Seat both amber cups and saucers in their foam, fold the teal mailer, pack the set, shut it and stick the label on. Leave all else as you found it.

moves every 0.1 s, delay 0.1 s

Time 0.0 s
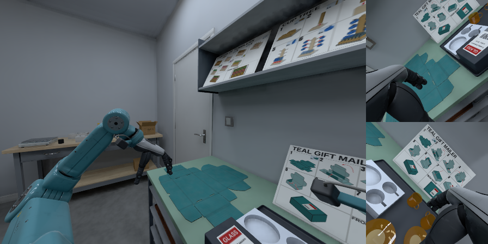C505 R574560284500600500584500554096t515488623i521606624m504606625e589529209 L475556351500600500416500446096t515512623i521394624m504394625e407559325 E557505

hold
E491508
E468529
E435558
E402588
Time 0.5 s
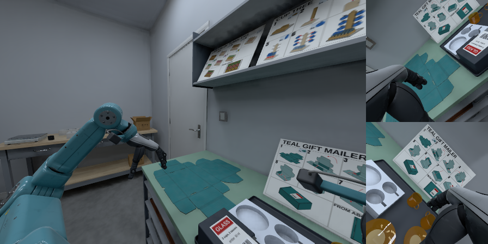C511 R567558292500600500577500563096t515488623i521606624m504606625e591526219 L461553347500600500423500437096t515512623i521394624m504394625e396557314 E550511

E376611
E363623
E365621
E381607
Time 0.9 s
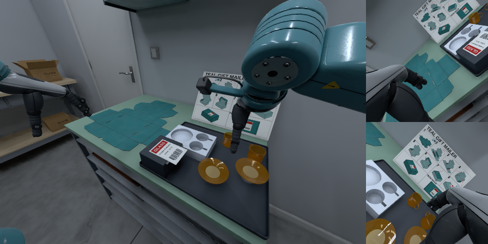C540 R522546320500600500532500595096t515488623i521606624m504606625e580515270 L402541310500600500468500405096t515512623i521394624m504394625e365545248 E519539

E409582
E445550
hold
hold
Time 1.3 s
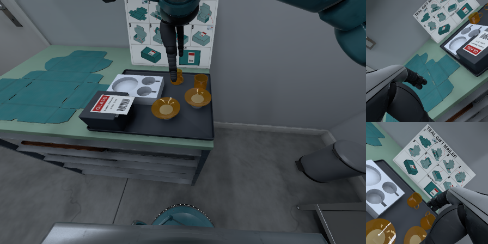C556 R492540326500600500501500600096t515488623i521606624m504606625e563509297 L382536280500600500499500400096t515512623i521394624m504394625e365539210 E501556

hold
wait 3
R500499500
R500494499e501492497 L500495499e498501506
R500486498e501482493 L500487498e496499513
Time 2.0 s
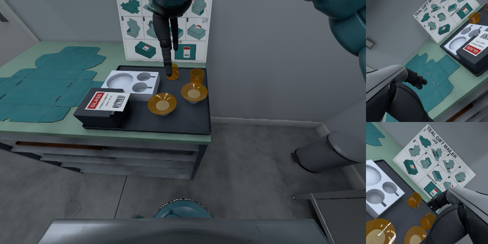C556 R491540326500600500500500600096t515488623i521606624m504606625e563508297 L381535279500600500500500400096t515512623i521394624m504394625e365540209 E500556

R500479498501500500500e501477491 L500480498501500500500e495495518
R500483499e501482493 L500483499e498494512
R500484500e500482493 L500484500e499488508
R500482500e500479492 L500481500e499483505
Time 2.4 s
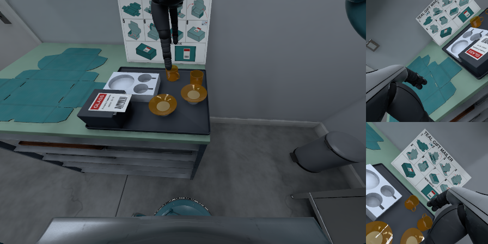C556 R491538328500600501500499600096t515488623i521606624m504606625e563504296 L381533281500600501500501400096t515512623i521394624m504394625e364542217 E500556

R500479500e500476491 L500479500e499481504
R500479500e500476491 L500479500e499480504
R500481500e500479492 L500481501e500482503
R500482501e500479492 L500481501e500482504
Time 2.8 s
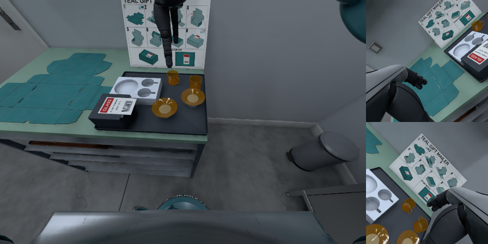C556 R491538332500600501500499600096t515488623i521606624m504606625e563504297 L381534286500600501500501400096t515512623i521394624m504394625e364543223 E500556

R500484502e500480493 L500484502e500484504
R500491502499500500500e500485495 L500491502499500500500e501491504
R500499502 Le501498504
R500501501
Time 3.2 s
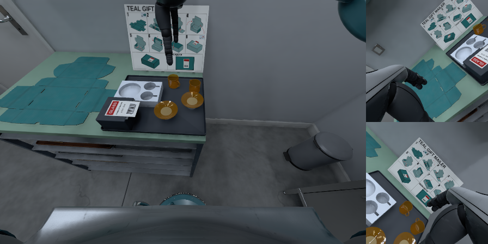C556 R491541337500600500500500600096t515488623i521606624m504606625e563505299 L381536290500600500500500400096t515512623i521394624m504394625e364547229 E500556

hold
hold
hold
B500503500
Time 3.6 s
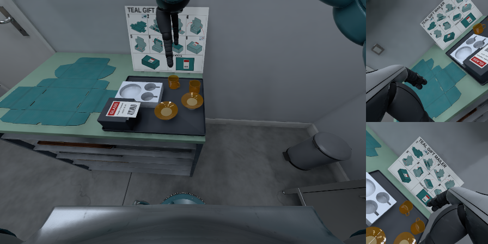C556 R491541337500600500500500600096t515488623i521606624m504606625e563506299 L381536290500600500500500400096t515512623i521394624m504394625e364547229 E500556

B502510499
B504521498
B506533497
B508544496
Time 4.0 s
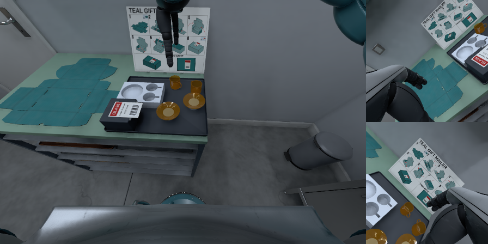C556 R491541337500600500500500600096t515488623i521606624m504606625e560506299 L381536290500600500500500400096t515512623i521394624m504394625e361547229 E500556

B509552495
B510557495
B511561494
B512564494
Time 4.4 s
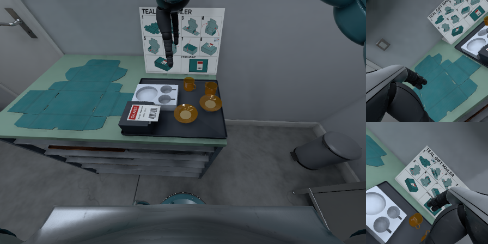C556 R491541337500600500500500600096t515488623i521606624m504606625e559506300 L381536290500600500500500400096t515512623i521394624m504394625e361547230 E500556

B512565494
B511563494
B510558494
B509552495
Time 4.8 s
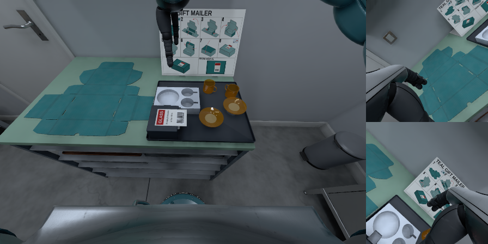C556 R491541337500600500500500600096t515488623i521606624m504606625e560506299 L381537290500600500500500400096t515512623i521394624m504394625e361547230 E500556

B508544496
B506535497
B504525498
B503514499
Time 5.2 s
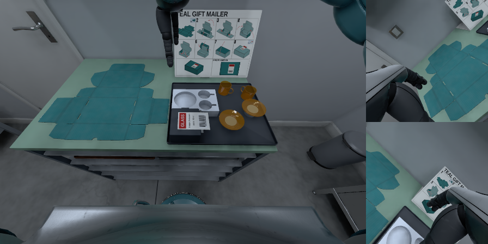C556 R491541337500600500500500600096t515488623i521606624m504606625e562506299 L381537290500600500500500400096t515512623i521394624m504394625e364547229 E500556

hold
hold
hold
hold
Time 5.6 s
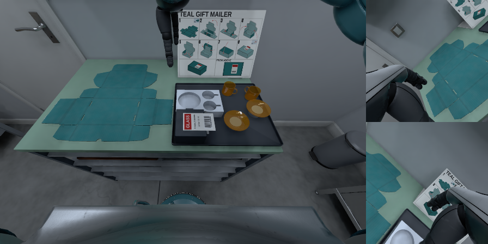C556 R491541337500600500500500600096t515488623i521606624m504606625e562506299 L381536290500600500500500400096t515512623i521394624m504394625e364547229 E500556

hold
hold
hold
hold
hold
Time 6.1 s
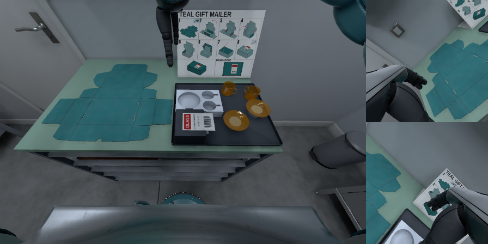C556 R491541337500600500500500600096t515488623i521606624m504606625e563506299 L381536290500600500500500400096t515512623i521394624m504394625e364547229 E500556

R499501500
R498502498498499502500
R494504496496497505500
R491505494494496507500e506504501
R488507492492495509500e506501500
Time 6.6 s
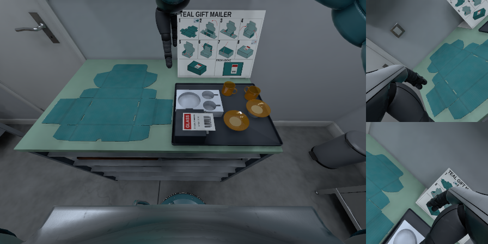C556 R489542335496600496497504600096t515488623i521606624m504606625e564507300 L381536290500600500500500400096t515512623i521394624m504394625e364547229 E500556

R485507489490494512500e509505501
R482506486488494516500e509507502
R480504483486494519500e512509502
R478499481484494522500e513511503
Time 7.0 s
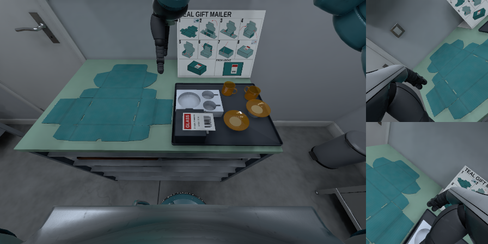C556 R482545330478595480487518598096t515488623i521606624m504606625e567509300 L381536290500600500500500400096t515512623i521394624m504394625e364547229 E500556

R476493479483494525500e515512502
R476487480481495528500e515513502
R477478482479497531500e518515501
R480470486478500534500e519518501
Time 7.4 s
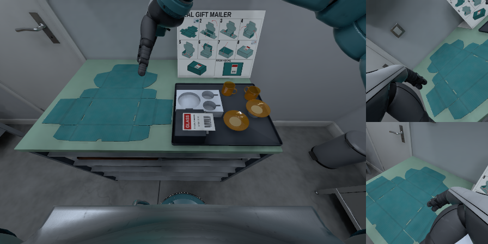C556 R471540320449573455470534589096t515488623i521606624m504606625e573515301 L381536290500600500500500400096t515512623i521394624m504394625e364547229 E500556

R485460492477503537500e519517500
R492453500474506538500e521520499
R500447509469510539500e521520498
R509445519461514540500e521521497
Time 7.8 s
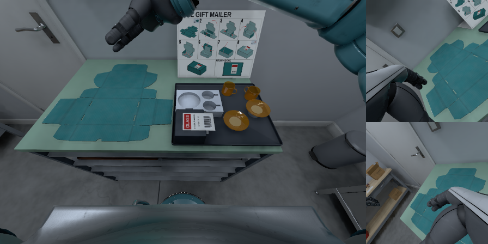C556 R464521317420518442454543577096t515488623i521606624m504606625e581522301 L381536290500600500500500400096t515512623i521394624m504394625e364547229 E500556

R519446528450516540500e521522496
R529453537437516540500e521524495
R538468546427514540500e520524494
R545487552422511540500e519523493
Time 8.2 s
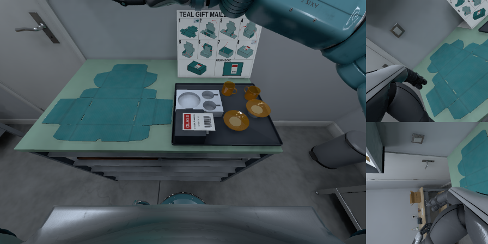C556 R473497332424438482438563547096t515488623i521606624m504606625e590531299 L381536290500600500500500400096t515512623i521394624m504394625e364547229 E500556

R549507552422509540500e520522491
R551527550423508540500e517522491
R552538542425508542500e517521490
R550546532427508543500e516520489
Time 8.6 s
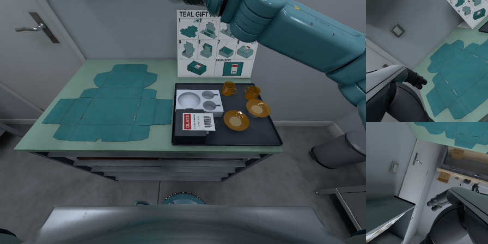C556 R496502357470437572407537493096t515488623i521606624m504606625e597540295 L381536290500600500500500400096t515512623i521394624m504394625e364547229 E500556

R546549520430508542500
R541551507434509541500
R537552497439511538500
R537550491445514531500
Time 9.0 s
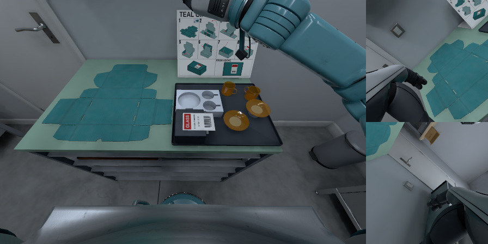C556 R516526364496521598405469503096t515488623i521606624m504606625e604547290 L381536290500600500500500400096t515512623i521394624m504394625e364547229 E500556

R541547488451515523500e515512486
R547543486457515515500e515514484
R551540484463512507500e515512482
R552534482468509502500e515509482
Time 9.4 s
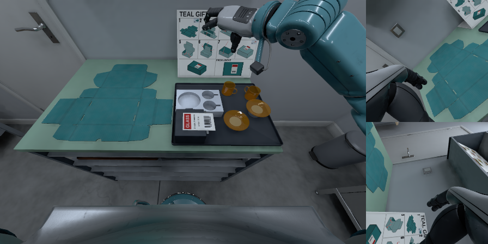C556 R534548357499578563422459548096t515488623i521606624m504606625e611552282 L381536290500600500500500400096t515512623i521394624m504394625e364547229 E500556

R550529479472505499500e515507482
R545523476475502498500e514506483
R539517474478500499500e512505484
R533513473481498499500e510503486
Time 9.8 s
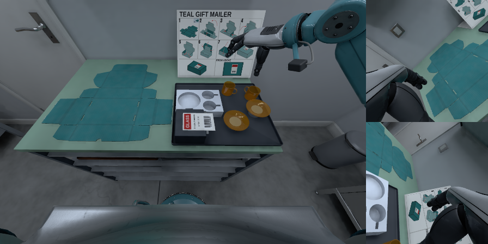C556 R554560346502596528426482565096t515488623i521606624m504606625e617555275 L381536290500600500500500400096t515512623i521394624m504394625e364547229 E500556

R527509475484497499500e509502488
R522506478487496500500e507501490
R518503482490496500500e505501492
R514501485492497500500e504500493
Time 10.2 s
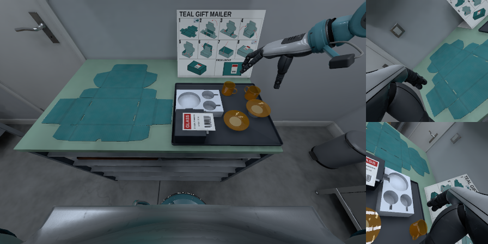C556 R565564335500600507423496564096t515488623i521606624m504606625e620556270 L381536290500600500500500400096t515512623i521394624m504394625e364547229 E500556

R509501489495498500500e503500495
R505501494497499500500e502500497
Re501500500
hold
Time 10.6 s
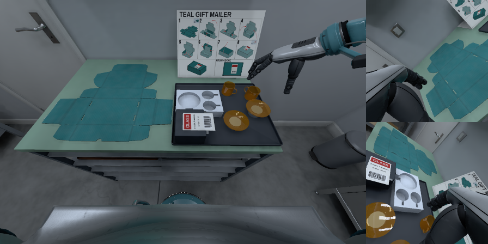C556 R569564331500600500421500562096t515488623i521606624m504606625e621556268 L381536290500600500500500400096t515512623i521394624m504394625e364547229 E500556

R500500500
hold
Rt500501500i500499500m500498500 L501501501t500498501i500502501m500502500
R503503506500498500500t500505501i500497501 L511508513501502500500t500497501m500501500
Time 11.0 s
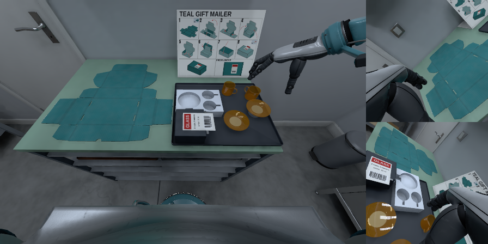C556 R569564330500600500422500562096t515488623i521606624m504606625e621555268 L381536290500600500500500400096t515512623i521394624m504394625e364547229 E500556

R506506512500496500500t500501500i500499500 L523516527502504500500t500487503i500508502m500504500
R508508516500495500500t500501501i500498501m500498500 L530521534503505500500t500498501i500505501m500504500
R509508516500495500500t500501501i500497501m500498500 L531522535504505499500t500495500i500505500m500507500
R508508516500495500500m500497500 L531522535504505499500i500503499
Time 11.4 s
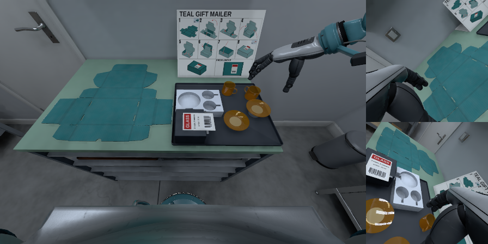C556 R571566335500600500418500557096t515490624i521603625m504604625e619556271 L391543301500600503494503400090t515505625i521401626m504398625e364545230 E500556

R508508516500495500500t500504501i500497500 L531521535504506499500t500495499i500505499m500507500
R508508516500495500500t500503501i500499500m500499500 L531521536504506499500i500504500m500505500
R509508516500495500500t500512502i500494501m500496500 L531522536504505499500t500494500i500506500m500507500
R508508516501495500500t500503500i500498500m500496500 L531522535504505499500t500494500i500506500
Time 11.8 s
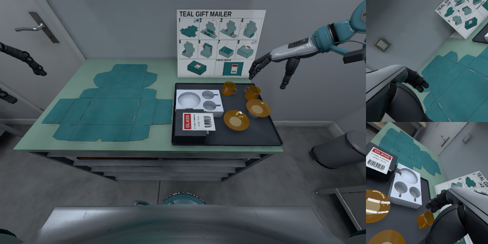C556 R575570342500600499414500551092t515494625i521600626m504602625e616557275 L403552316501600507487507401079t515500624i521407625m504406625e363535235 E500556

R508508515501495500500t500508501i500494501 L530522535504505498500t500493500i500507500m500507500
R508509515500495500500t500495498i500502499 L530521535504505498500t500494500i500506500
R508508516500496499500t500500499i500498499m500496500 L531521536504505499500t500493500i500506500m500507500
R508508516500496499500 L531522536504506499500i500505500m500510500e514471536
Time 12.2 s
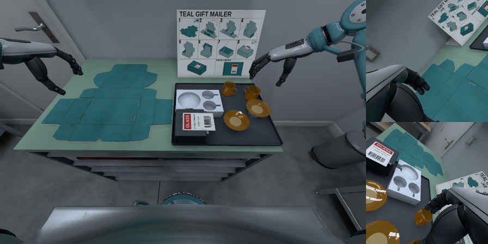C556 R578573349499600499410500545083t515499625i521596626m504598625e612556280 L416561331503599511480512403064t515493624i521415625m504413625e366520246 E500556

R508508516500495500500t500507501i500496501m500496500 L530522536504505499500t500493500i500507500m500507500e517480540
R508508515501495500500t499500500i500499500 L530521535504505499500t500490500m500505500
R508508514501495500500t500503500i500497500 L531521536504505499500t500494500i500506500m500506500
R507509513500495500500t500512500i500490500m500495500 L531521536504506499500t500491500i500505500
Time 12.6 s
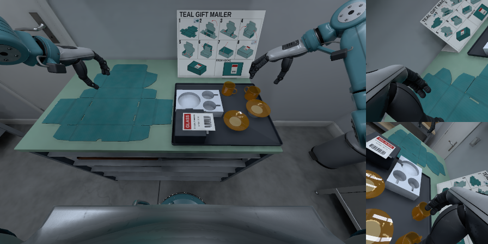C556 R582577355499600500408500538077t515502625i521593626m504594625e608554285 L429570346505599515473516405047t515484624i521422625m504421625e375513263 E500556

R505511512500495500500t500501499i500499499m500497500 L530521534504505499500t500497500i500505500m500505500
R505523510t500506500i500496500m500496500 L521514524503503499500t500497500i500505500m500505500
R505535508t500495499i500503499m499500500 L510506512502502499500t500497500i500505500m500505500
R503528504i500502500m500501500 Lt500497500
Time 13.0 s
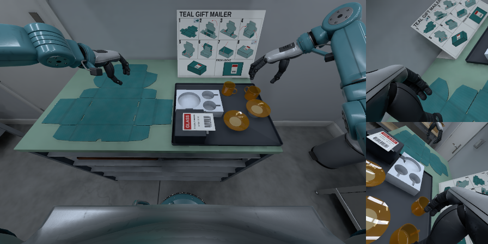C556 R584585360499600500406499533067t515507625i521588625m504590625e603555288 L439577357507598519467520408036t515479624i521428625m504428625e382512274 E500556

Rm500501500 L500500501t500493499i500504499m500502499
R500501500 Lt499500500i500501500m500501500
Rt500499500 Lt500496499i500503499m500502499
R500501500 Lt500501501i500499501m500500501
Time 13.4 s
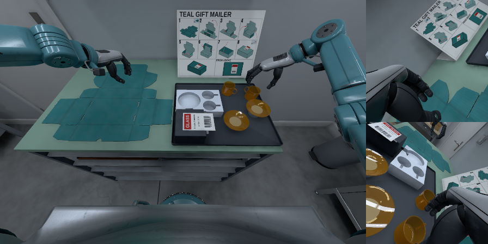C556 R585590361499600500406499533072t515504624i521591625m504591625e603556288 L440577358507598519467521408029t515475624i521432625m504431625e382513274 E500556

R497509500
R494519500
R495522501 Lt500501500
R498519500
